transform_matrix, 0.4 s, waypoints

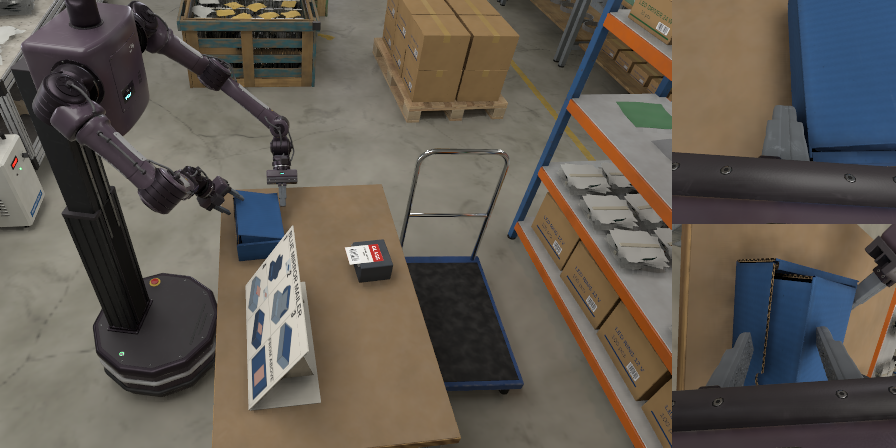R 363 75 102, 55 36 -75, 63 42 66, 60. L 521 159 59, 16 -73 -67, -98 -21 0, 0. Base. Camera 768 -1195 1288, -3 72 -69, 99 10 6
right matrix: -0.554 0.626 0.548 0.363 0.833 0.419 0.363 0.075 -0.002 0.657 -0.753 0.102; gripper: 0.060
left matrix: 0.137 -0.978 0.157 0.521 -0.655 -0.208 -0.726 0.159 0.743 -0.003 -0.669 0.059; gripper: 0.000
base: 0.000 0.000 0.000

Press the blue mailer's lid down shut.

right matrix: -0.554 0.639 0.533 0.359 0.832 0.426 0.354 0.075 -0.001 0.641 -0.768 0.068
left matrix: 0.137 -0.978 0.157 0.521 -0.656 -0.208 -0.726 0.159 0.743 -0.003 -0.670 0.059
